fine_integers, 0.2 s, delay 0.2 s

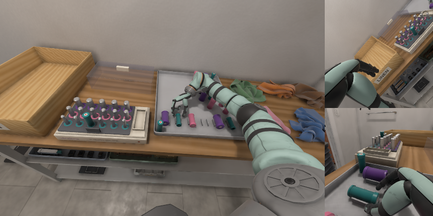R 481 -330 826, -61 32 -72, 46 89 1, 22, tips 13 16 104, 13 63 105, 5 37 62. L 439 431 1094, 0 0 -100, -87 50 0, 81, tips 13 10 103, 18 -89 104, 3 -90 105. Base. Head -27 37. Camera 177 -39 1298, 58 -36 -73, -44 -89 9
48069,-32972,82613,-5626,-23237,-2338,2157,1324,1557,10425,1297,6275,10521,527,3671,6207,43867,43084,109434,-15741,27164,-14,8060,1269,1035,10330,1782,-8903,10426,342,-8953,10525,0,0,0,-4718,6419

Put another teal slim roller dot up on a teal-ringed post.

48061,-33021,81958,-5639,-23257,-2324,1980,1329,1802,10425,1295,6075,10521,528,3682,6187,43854,43109,109429,-15744,27168,-31,8060,1267,1033,10331,1783,-8903,10426,342,-8952,10525,-2,18,0,-4710,6420
